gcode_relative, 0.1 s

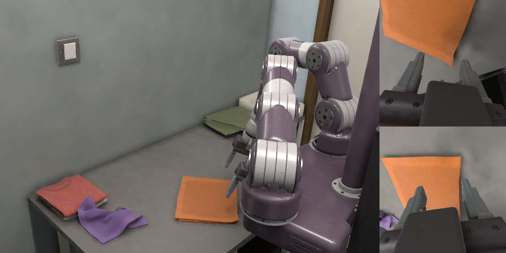R 422 -263 875, 29 18 -94, -74 -58 -34, 61. L 310 -106 874, 31 18 -93, -73 -58 -36, 61. Base. Camera -254 881 1667, 56 -71 -43, -78 -63 2

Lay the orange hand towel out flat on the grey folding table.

T1 G91 G1 X2.1 Y3.5 Z3.3 A-0.8 B0.4 C1.1 S61.0
T2 G91 G1 X1.0 Y0.3 Z2.6 A-1.1 B0.3 C1.1 S61.0
